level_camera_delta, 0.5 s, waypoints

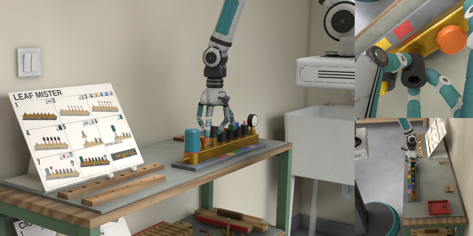R 131 326 1800, 0 100 0, -81 0 58, 25, tips 0 -19 146, 89 -29 145, 12 17 146, -13 18 147, -89 -29 145. Camera 441, 0 16 99, 100 -1 0

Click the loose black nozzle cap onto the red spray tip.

R500513499500500500485t500528480i500500500m481479483r519475480l500500500
